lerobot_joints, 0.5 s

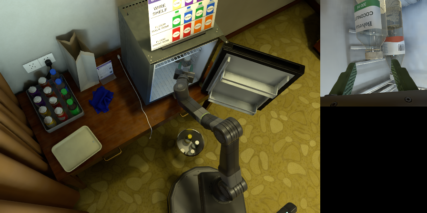R joints -29 39 80 -92 42 111, 746 217 977, 90 -26 -34, 28 96 0, 57. Torso joints 270. Base. Camera -70 536 2343, 38 -10 -92, -6 -99 9
{"j1.pos": -29.4, "j2.pos": 39.2, "j3.pos": 79.7, "j4.pos": -91.8, "j5.pos": 42.2, "j6.pos": 111.4, "grip.pos": 52, "t1.pos": 269.8, "forward.pos": 0.0, "left.pos": 0.0, "turn_left.pos": 0.0}

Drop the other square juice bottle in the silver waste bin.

{"j1.pos": -26.2, "j2.pos": 44.1, "j3.pos": 73.9, "j4.pos": -92.3, "j5.pos": 39.4, "j6.pos": 110.1, "grip.pos": 52, "t1.pos": 269.8, "forward.pos": -0.1, "left.pos": -0.1, "turn_left.pos": 0.0}
